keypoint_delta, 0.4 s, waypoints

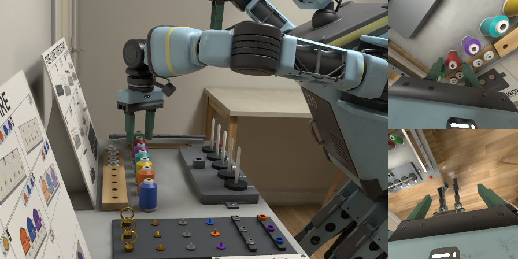R 69 47 1444, 0 100 0, -7 0 100, 110. L -117 321 1125, 1 100 0, -71 1 -71, 48. Base. Camera 383, 2 25 97, 100 -7 0

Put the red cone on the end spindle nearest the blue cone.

R500500500 L500521500500500500500500500 B500500500
